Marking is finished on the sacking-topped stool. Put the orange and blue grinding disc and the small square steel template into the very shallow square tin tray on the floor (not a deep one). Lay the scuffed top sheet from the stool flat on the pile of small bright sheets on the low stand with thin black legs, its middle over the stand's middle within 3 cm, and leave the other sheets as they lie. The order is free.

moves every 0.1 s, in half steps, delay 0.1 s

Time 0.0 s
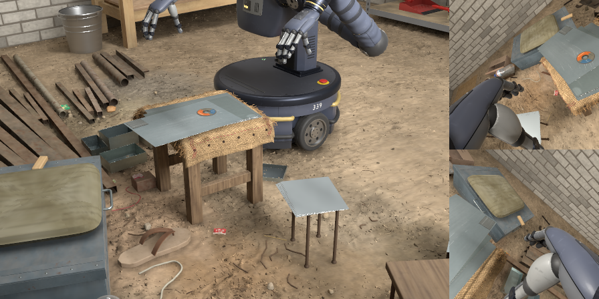C527 R445628715500600500417500444096t515488623i521606624m504606625r487607622l472604602e437594804 L547632658500600500583500556096t515512623i521394624m504394625r487393622l472396602e617638702

hold
Lm500502500
Li498500500m500519499r500511501l500502501
Li496500500m500544485r500542494l502524507
Li495500500m502555462r502564467l506554496
Lm502542456r503551448l507561468
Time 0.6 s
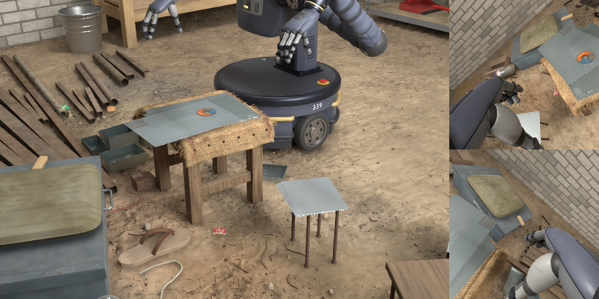C527 R445628715500600500417500444096t515488623i521606624m504606625r487607622l472604602e437594804 L547632658500600500583500556081t515512623i517394624m504438610r488437614l474422609e617638702

L500500500i498500500m502518469r502524456l504538454
Lr501504479l502512463
Lm500501494l500500486
Lt500499500i500501500m500500495r500499495l501500494
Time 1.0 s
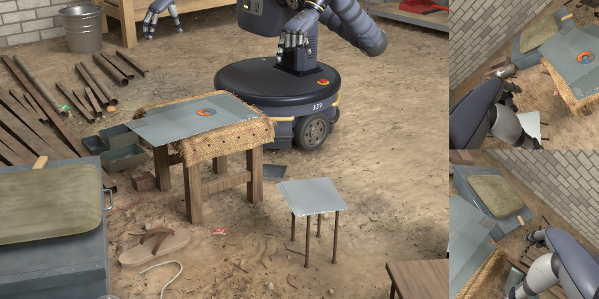C527 R445628715500600500417500444096t515488623i521606624m504606625r487607622l472604602e437595804 L547632658500600500583500556072t515512623i516395624m506456578r490461571l479461562e617638702

R500500516 L489504505t500491501i500509501
R501500539 L470514512t500487501i500512501
R502500565 L449522517t500486499i499515495
R501498586 L432530523t500488494i500509497
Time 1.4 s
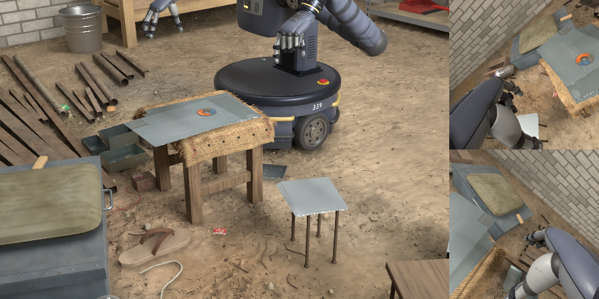C527 R446628723500600500417500444096t515488623i521606624m504606625r487607622l472604602e432595810 L541635660500600500583500556052t515500624i515408624m506456574r490460566l479461559e616637701

R500498601 L420536528t500494496i500506495
R502500609 L415540530t500496500i500503501
R505500610e468492588 L413542530t500493502i500510497m500500498r500500498l500499499
R503500611e476482593 L411540531t500500498i499500499m500501500r500500499l500499500
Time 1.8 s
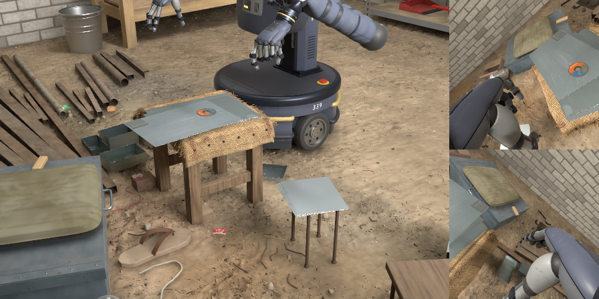C527 R446628743500600499417499444096t515488623i521606624m504606625r487607622l472604602e426595823 L525643666501600500583499556042t515493621i515415621m506456574r490460566l479461559e615631697

R504500608e480488594 L410540529t500501496i500497498m500500501r500500501l500500501
R503500602 L410540529t499503497m500500501r500500501
R502500590 L410540529
R502498576 L412540528t500501500e409364467
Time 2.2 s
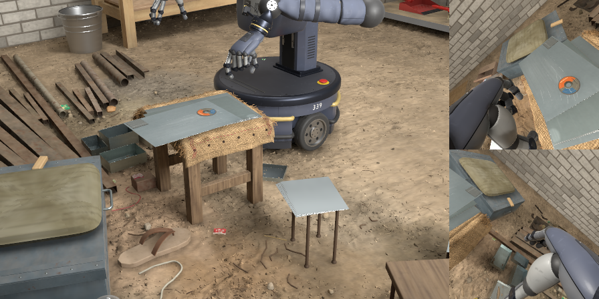C527 R447628765500600499417499444096t515488623i521606624m504606625r487607622l472604602e421593843 L506652672501600500583499556042t515492618i515414619m506456574r490460566l479461560e608610689

R502500559 L415540530e394398473
R500500541 L419538529e392432480
R500500523 L428530524
R500500508 L441526519
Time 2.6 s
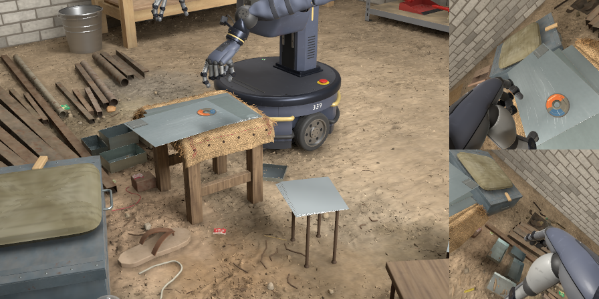C527 R447628777500600500417500444096t515488623i521606624m504606625r487607622l472604602e421594856 L486661679501600500583499556043t515493618i515414619m506456574r490460566l479461560e581584682

R500498502 L454518514
L466514513
L479508507
hold
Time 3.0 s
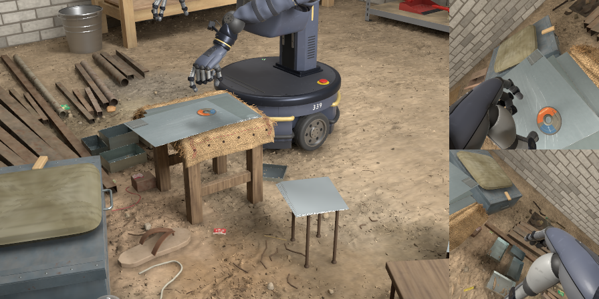C527 R447628778500600500417500444096t515488623i521606624m504606625r487607622l472604602e421594856 L478665681501600500583500556043t515493618i515414619m506456574r490460566l479461560e571582681

hold
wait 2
R500502500 L500500500
R500512500e500510500 L500510500e502512500
R500528500e500528500 L500528500e502530500
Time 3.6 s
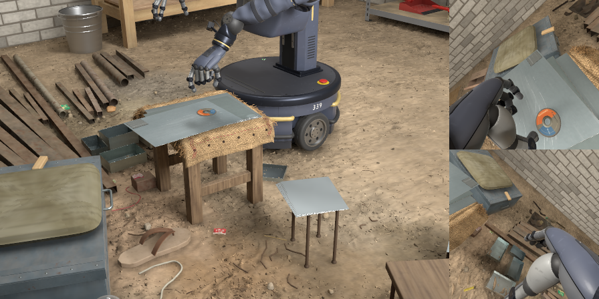C527 R447628778500600500417500444096t515488623i521606624m504606625r487607622l472604602e421594856 L478665681500600500583500556043t515493618i515414619m506456574r490460566l479461560e571582681

R500542500e500542500 L500544500e500544500
R500550500e500548500 L500550500e500548498
R500550500e500548500 L500550500e498546499
R500546500e500544500 L500546500e500544500
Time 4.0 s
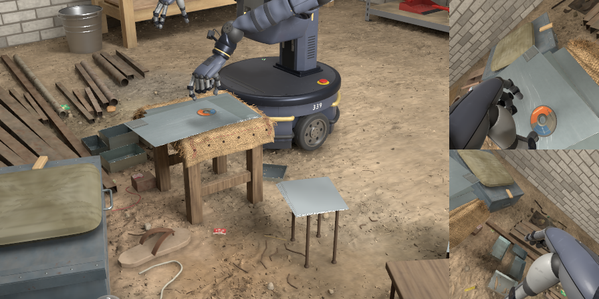C527 R447638778500600500417500444096t515488623i521606624m504606625r487607622l472604602e420605856 L478675681500600500583500556043t515493618i515414619m506456574r490460566l479461560e570593681

R500534500e502538500 L500534500e504540501
R500516500e500522500 L500514500
hold
hold
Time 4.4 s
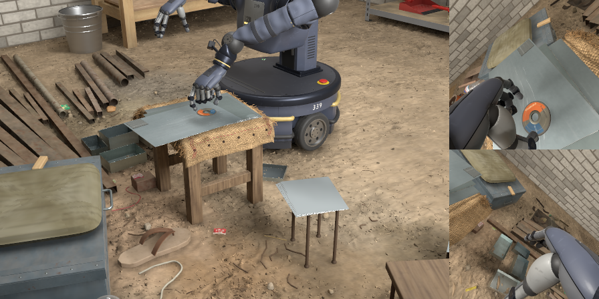C527 R447644777500600500417500444096t515488623i521606624m504606625r487607622l472604602e421610856 L478680681500600500583500556043t515493618i515414619m506456574r490460566l479461560e571598681

hold
hold
hold
L502506501
L502510501
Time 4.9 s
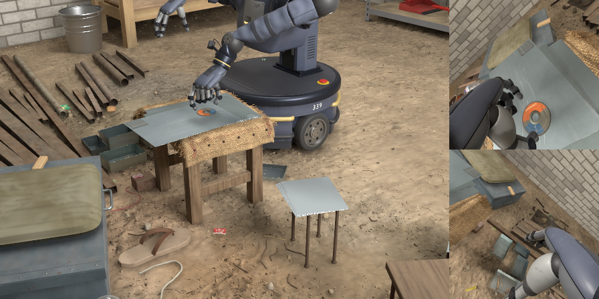C527 R447644777500600500417500444096t515488623i521606624m504606625r487607622l472604602e421610856 L478680681500600500583500556043t515493618i515414619m506456574r490460566l479461560e571598681

L502512501
L502510501
L503510503
L503510503
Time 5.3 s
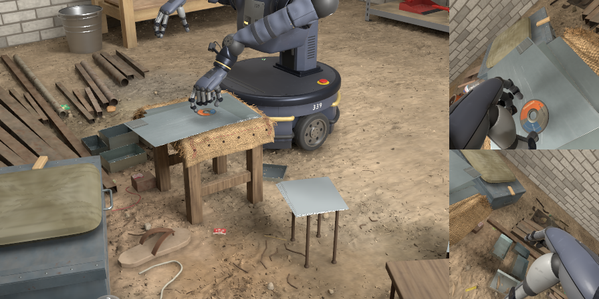C527 R447644777500600500417500444096t515488623i521606624m504606625r487607622l472604602e421610856 L479683681500600500583500556043t515493618i515414619m506456574r490460566l479461560e571599681

L502512501
L502512500e492496502
L500510500e490490502
L500506500e490490502
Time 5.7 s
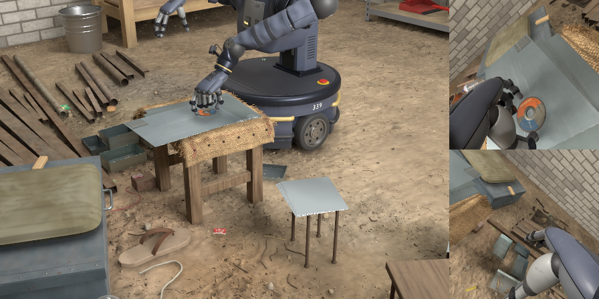C527 R447644777500600500417500444096t515488623i521606624m504606625r487607622l472604602e421610856 L479685682500600500583500556043t515493618i515414619m506456574r490460566l479461560e569599681

L500500500e502502500
hold
hold
hold
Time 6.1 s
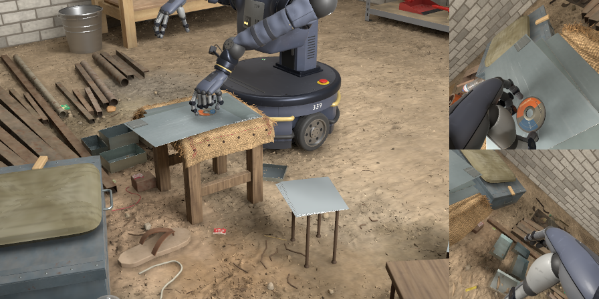C527 R447644777500600500417500444096t515488623i521606624m504606625r487607622l472604602e421610856 L479685682500600500583500556043t515493618i515414619m506456574r490460566l479461560e570599681

hold
hold
Lt500499499
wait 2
L500502498
L500506498t500501501
L500508500
L500500500
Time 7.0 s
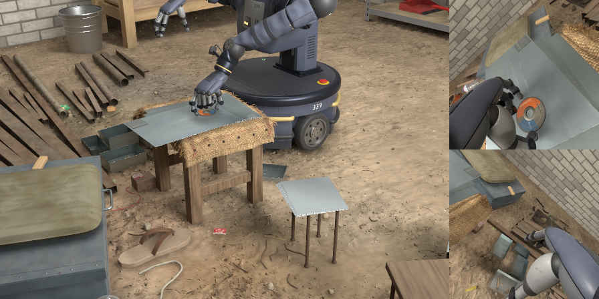C527 R447644778500600500417500444096t515488623i521606624m504606625r487607622l472604602e421610856 L479685682500600500583500556042t515492618i515414619m506456574r490460566l479461560e569599681

hold
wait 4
Lt501501500
L500504502
L500508502
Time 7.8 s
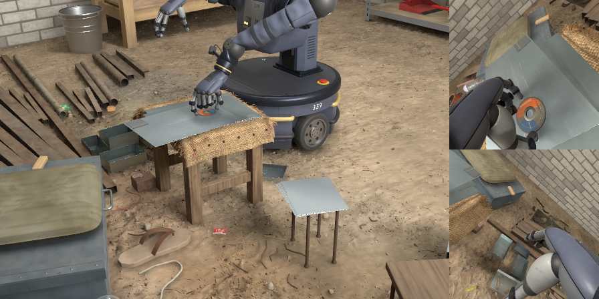C527 R447644778500600500417500444096t515488623i521606624m504606625r487607622l472604602e421610856 L479685682500600500583500556042t515492618i515414619m506456574r490460566l479461560e569599681

L502510501
L500500500
Li500501500
hold
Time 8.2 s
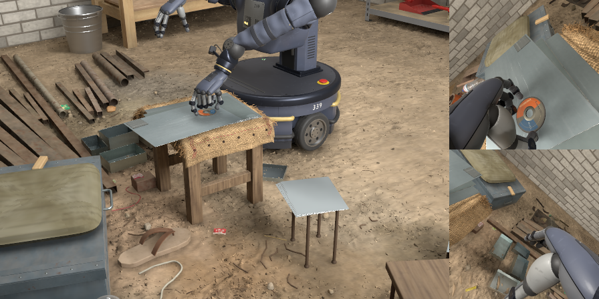C527 R447644778500600500417500444096t515488623i521606624m504606625r487607622l472604602e421610856 L479685682500600500583500556042t515493618i515414619m506456574r490460566l479461560e569599681

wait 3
L502506500t500498497i500502496
L502510500t500497500i500503500l500500499
L502512500t500493500i500506500m500500497r500500497l500500498
L501512498t501489499i501509499l501500497
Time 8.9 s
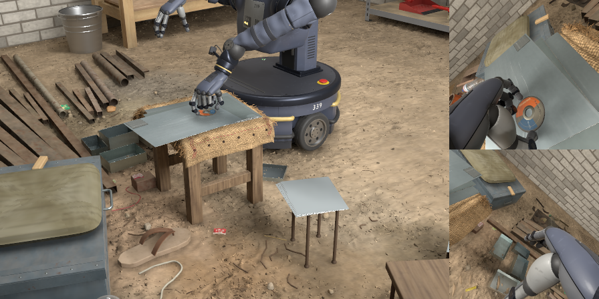C527 R447644778500600500417500444096t515488623i521606624m504606625r487607622l472604602e421610856 L479686682500600500583500556040t515492617i515417618m506456574r490460566l479461559e569599681

L501514498t501491498i501507498m500500497r500500497
Lt501491498i501505498m500500497r500500497l501499497
L502508500m500500497r500500497
L502502500m500500497r500500497l500500498
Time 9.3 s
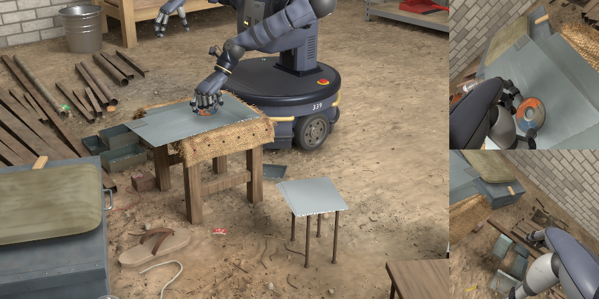C527 R447644778500600500417500444096t515488623i521606624m504606625r487607622l472604602e421610856 L479686682500600500583500556035t515489615i516421616m506456569r490460562l479460556e569599681

L500494500m500500497r500500497l500500498
L500486500t500493499i500505499m500500497l500500498
L500476500m500500497r500499497l500499498
L500470500
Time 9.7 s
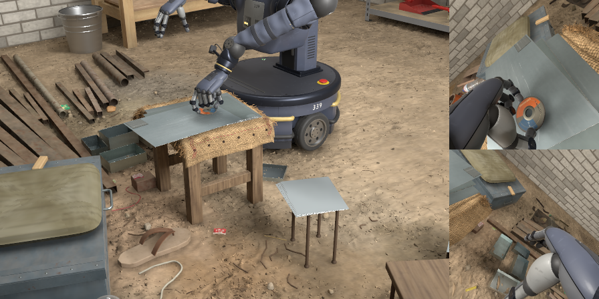C527 R447644777500600500417500444096t515488623i521606624m504606625r487607622l472604602e421610856 L479684682500600500583500556034t515487615i515420616m506456566r490460559l479460553e570598681

L500474498i501507498m500499497l500499498
hold
L500498500r500499499l500499499
hold
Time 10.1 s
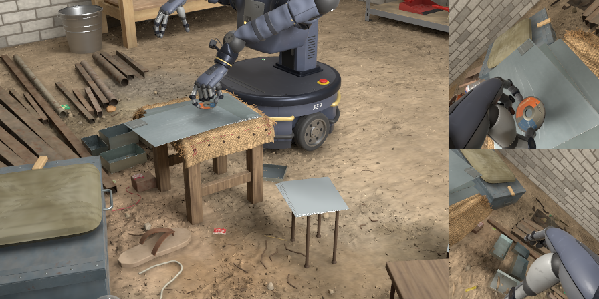C527 R447644777500600500417500444096t515488623i521606624m504606625r487607622l472604602e421610856 L479680682500600500583500556035t515488615i515420616m506455563r490459557l478459551e571596682

hold
L517484502r499499499
L538470503500502502500
L563470505500512500500
L580480507500520500500
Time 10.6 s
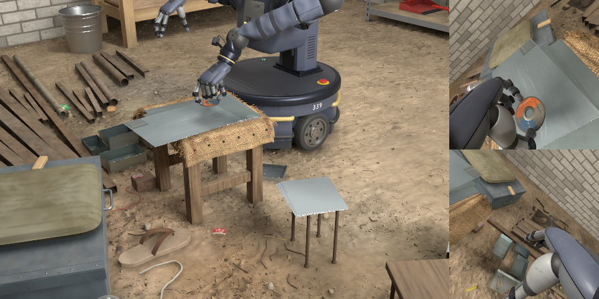C527 R447644777500600500417500444096t515488623i521606624m504606625r487607622l472604602e421610856 L485676682499600500584501555035t515488615i515420616m506455563r490458556l478458551e583598683

L581490509500524500500
L574498508500524498500
L568500508500526498500
L571500511502528500500e574686548
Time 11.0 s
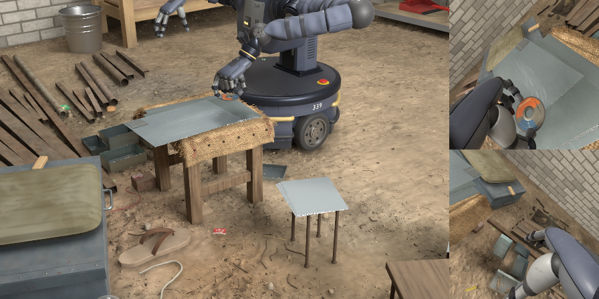C527 R447644778500600500417500444096t515488623i521606624m504606625r487607622l472604602e421610856 L502674684499600499592501539035t515488615i515420616m506455563r490458556l478458551e607624688

L579500511502530500500e562660565
L593502508499530496500
L597502509499534496500
L597508511500536498500
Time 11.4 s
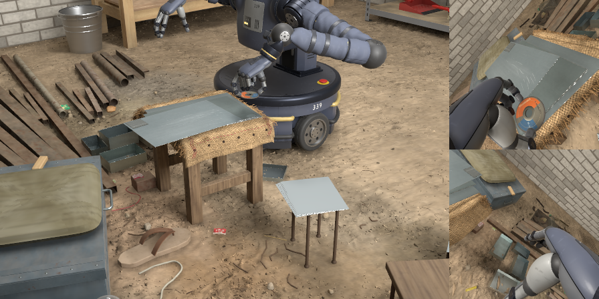C527 R447644778500600500417500444096t515488623i521606624m504606625r487607622l472604602e421610856 L519674686499600500598501518035t515488615i515420616m506455563r490458556l478458551e619655704

L590514515500538498500
L578522516501538498500
L568530518501538498500
L559542520501536498500
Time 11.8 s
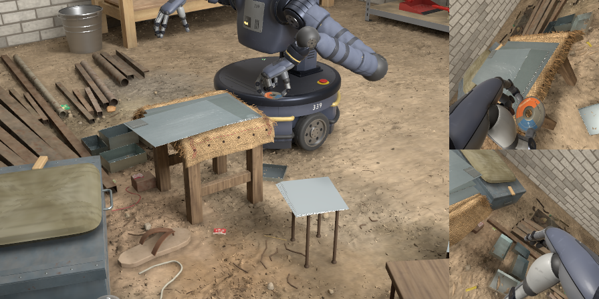C527 R447644777500600500417500444096t515488623i521606624m504606625r487607622l472604602e421610856 L537677690498600500599502490035t515488615i515420616m506455563r490458556l478458551e624666719

L548552525500536498500
L536564528500538498500
L522574532501538498500e514504532
L509582535501536498500
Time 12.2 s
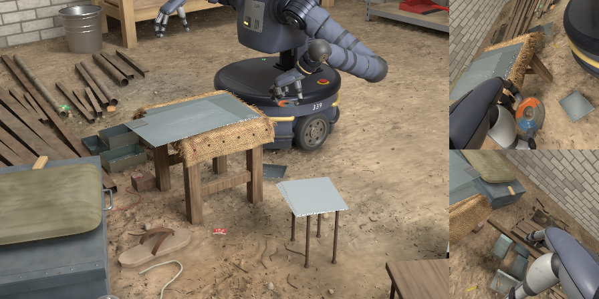C527 R447644777500600500417500444096t515488623i521606624m504606625r487607622l472604602e421610856 L547690695499600500593501462035t515488615i515420616m506455563r490458556l478458551e627670728

L499590535500534498500
L489594538500534500500
L483596537500534500500
L483596537498534500500
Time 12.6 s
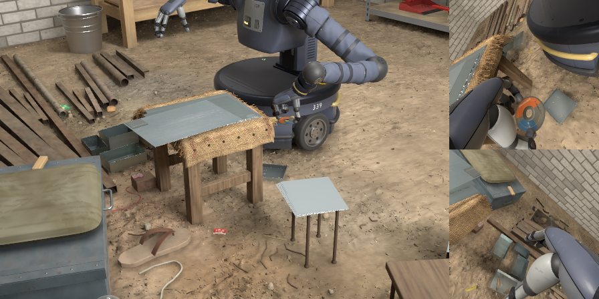C527 R447644777500600500417500444096t515488623i521606624m504606625r487607622l472604602e421610856 L546710704500600501579500439035t515488615i515420616m506455563r490458556l478458551e626672730

L483596537498532500500
L481594538500532502500
L480594536500532502500
L483594533500528500500
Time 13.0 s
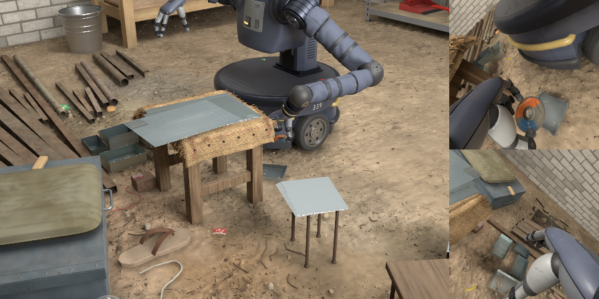C527 R447644777500600500417500444096t515488623i521606624m504606625r487607622l472604602e421610856 L542731712500600501562501421035t515488615i515420616m506455563r490458556l478458551e621676727

L484590527500522500500
L486582518500514500500
L489570507e472532511
L492556502e479528514
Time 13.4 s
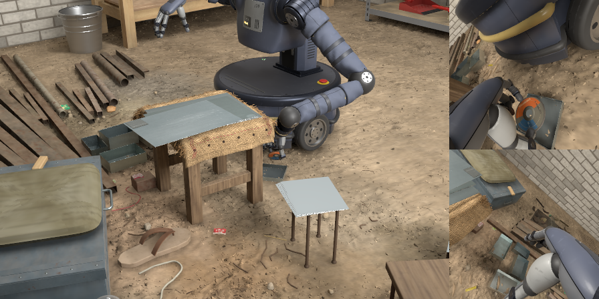C527 R447644777500600500417500444096t515488623i521606624m504606625r487607622l472604602e421610856 L538751717501600501550500413035t515488615i515420616m506455563r490458556l478458551e613683728

L494540501
L496524501
hold
L500502500
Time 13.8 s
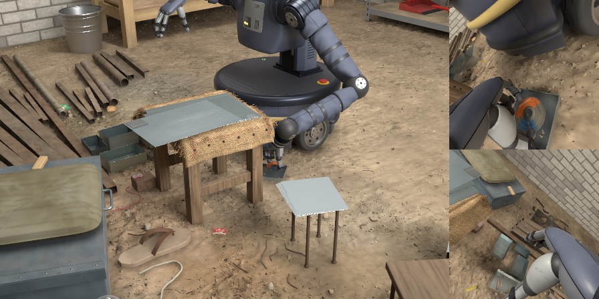C527 R447644777500600500417500444096t515488623i521606624m504606625r487607622l472604602e421610856 L537758717500600501550500413035t515488615i515420616m506455563r490458556l478458551e611686729

hold
hold
L499500502
L499504502
L497508503
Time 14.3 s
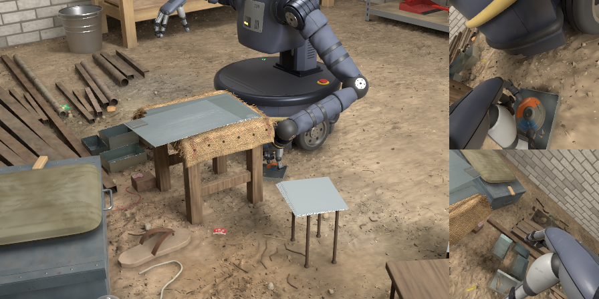C527 R447644777500600500417500444096t515488623i521606624m504606625r487607622l472604602e421610856 L537759717500600501550500413035t515488615i515420616m506455563r490458556l478458551e611686729

L496510501
L496510501
L495510503
L495510503
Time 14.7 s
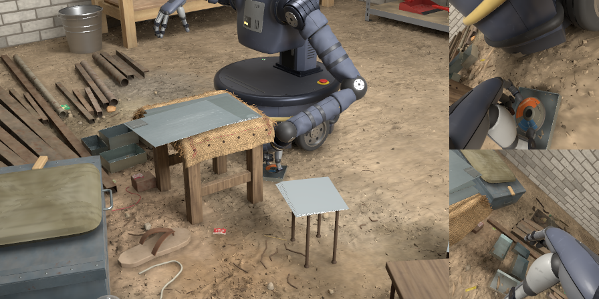C527 R447644777500600500417500444096t515488623i521606624m504606625r487607622l472604602e421610856 L536761718500600501550500413035t515488615i515420616m506455563r490458556l478458551e609687729

L496510501
L496510501
L497510503
L497510503
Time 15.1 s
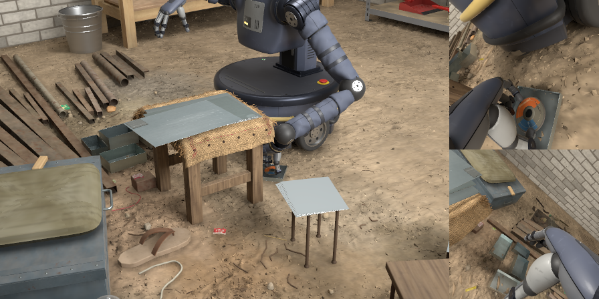C527 R447644777500600500417500444096t515488623i521606624m504606625r487607622l472604602e421610856 L535764718500600501550500413035t515488615i515420616m506455563r490458556l478458551e608689730

L498510500
L500510500
L500508500
L500506500
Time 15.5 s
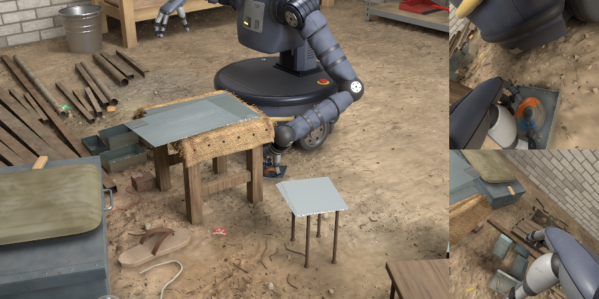C527 R447644777500600500417500444096t515488623i521606624m504606625r487607622l472604602e421610856 L535766718500600501550500413035t515488615i515420616m506455563r490458556l478458551e607689730

L500506500
L500506502
L500506500
L500508500
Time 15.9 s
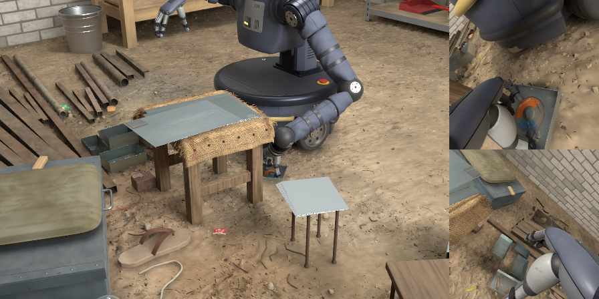C527 R447644778500600500417500444096t515488623i521606624m504606625r487607622l472604602e421610856 L535767718500600500550500413035t515488615i515420616m506455563r490458556l478458551e607690730

L500500500
hold
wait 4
L500498502500502502500t501495499i500505499r500499500
L500494502t500498500i500502500r500499500
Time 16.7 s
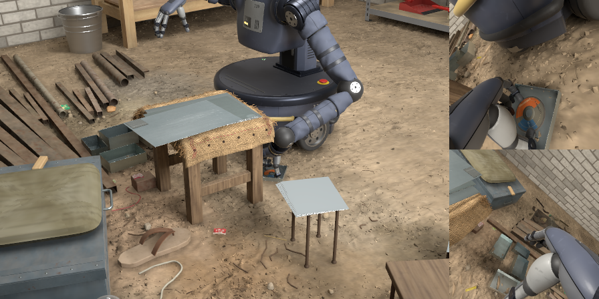C527 R447644777500600500417500444096t515488623i521606624m504606625r487607622l472604602e421610856 L535767718500600500550500413035t515488615i515420616m506455563r490458556l478458551e607689730

L500490500t500501501i500499501r500501500
L500488500498500500500t500502503i501498504r500501500
L500480500t500504506i500496506
L502470500i500496505m500501505r500502502l500500502
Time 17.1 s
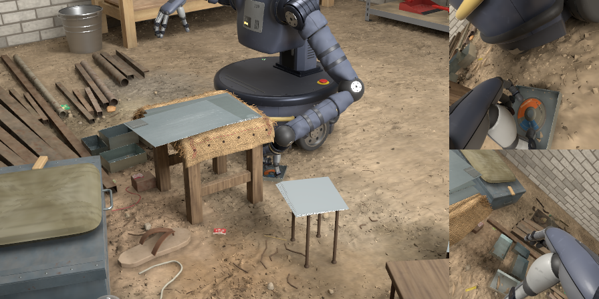C527 R447644777500600500417500444096t515488623i521606624m504606625r487607622l472604602e421610856 L535764719499600500549500413038t515489617i516418618m506455563r490458556l478458551e608688730

L508460500500492500500i500496502m500500506r500501506l500501503
L513454501500486500500t500501500i500497500m500500506r500500505
L508470500502490500500t500502500m500500506r500500504l501502505e516498523
L502490500502496500500m500501505r500500502l501501503e496518532
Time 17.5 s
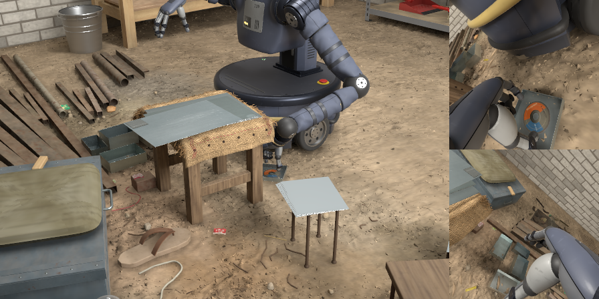C527 R447644777500600500417500444096t515488623i521606624m504606625r487607622l472604602e421610856 L537756719499600499554500416043t515492621i515413622m506456569r490459561l478459554e613686732

L500500500500498500500t500501499i500501498m500501504r500501504l501501505e488524534
L509472496500490500500t500496493i500504493m500500502r500500504e511498518
L518434489501476498500t500495498i500503500r500500502
L523412476505466497500t500500499i500499500r500500501
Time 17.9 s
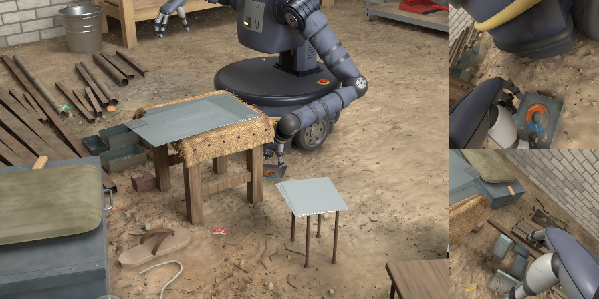C527 R447644777500600500417500444096t515488623i521606624m504606625r487607622l472604602e421610856 L538751718499600500560501420039t515491617i515416617m506457574r490460566l479461559e616686736

L524406463509464496500t500499499i500500499
L522406455511464495500t500496498i500505497m500500499r500500499l500500499
L521406453511464495500t500500499i500500499r500500499l500501500
L521406453512464497500t500501500i499500500m500500501r500500501l500501500
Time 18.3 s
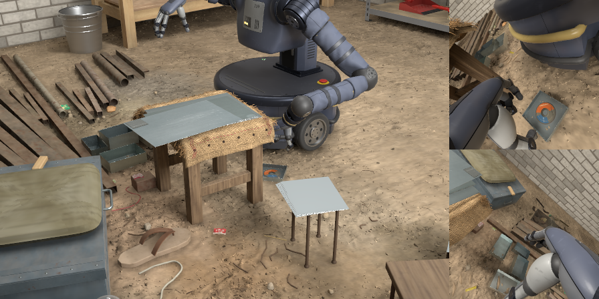C527 R447644777500600500417500444096t515488623i521606624m504606625r487607622l472604602e421610856 L543730710501600507579503439036t515488616i515418617m506456574r490460565l479461559e622679736

L521404453511464495500t500498500i500502500m500500499r500500499l500500499e511486493
L521404453511464495500t500500497i500500498m500500501r500500501l500499500e507486488
L521406453511462495500t500498500i500502500m500500499r500500499
L519408454511462495500t500503500i500498499m500500501r500500501
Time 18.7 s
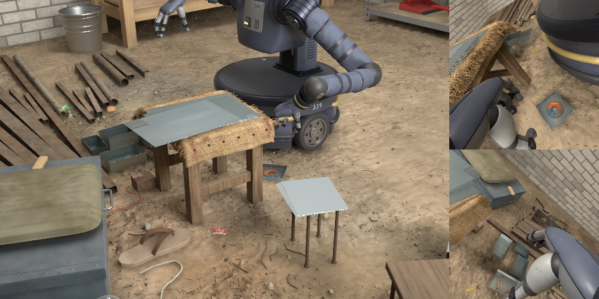C527 R447644777500600500417500444096t515488623i521606624m504606625r487607622l472604602e421610856 L548709700501599515593505463035t515488615i515418616m506456574r490460566l478461559e624676734

L517410454511464495500t500499500i500500499
L510416456511464495500t500496499i500504499m500500499r500500499l501500498
L502424458511464495500t501493498i501507499m500500497r500500497
L495432462511464495500t500502498i500498499m500500501r500500501l500500501
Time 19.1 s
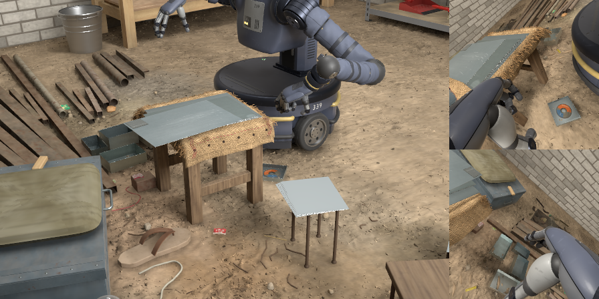C527 R447644777500600500417500444096t515488623i521606624m504606625r487607622l472604602e421610856 L551690691499597523600503491033t515486615i515420615m506456573r490460565l479461559e625672727

L487438464510464498500m500500502r500500502
L480446468508464498500m500500502r500500502
L472454472506462500500t500502500
L463462476502462501500
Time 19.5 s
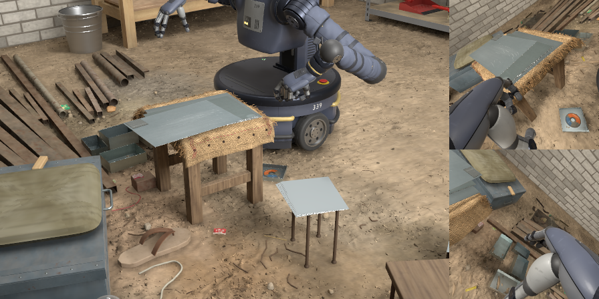C527 R447644777500600500417500444096t515488623i521606624m504606625r487607622l472604602e421610856 L547677684494596529598501518037t515489613i515417614m506456574r490460566l478461560e623668720

L455470478501462504500e487500481
L446478481501462504500e484500477
L438486484503462503500
L431492486501462504500
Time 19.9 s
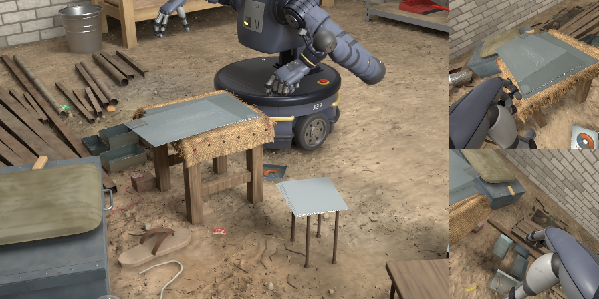C527 R447644777500600500417500444096t515488623i521606624m504606625r487607622l472604602e421610856 L536671679484595527589502546038t515489613i515417614m506456574r490460566l478461560e621667715

L423498490501462504500
L419500491501462504500
L419502491501462506500
L419504491501462506500
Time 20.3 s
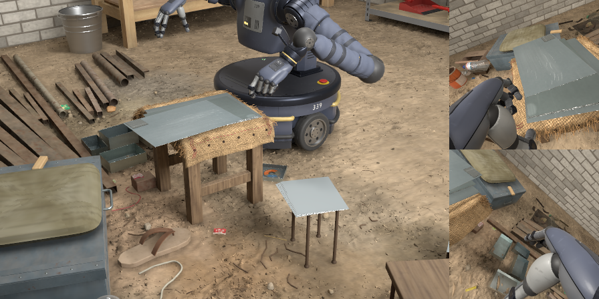C527 R447644777500600500417500444096t515488623i521606624m504606625r487607622l472604602e421610856 L519671676474594522572503569038t515489613i515417614m506456574r490460566l478461560e616661706

L419502491501462504500
L433502494500468502500
L453502495499478502500
L464502497499484504500
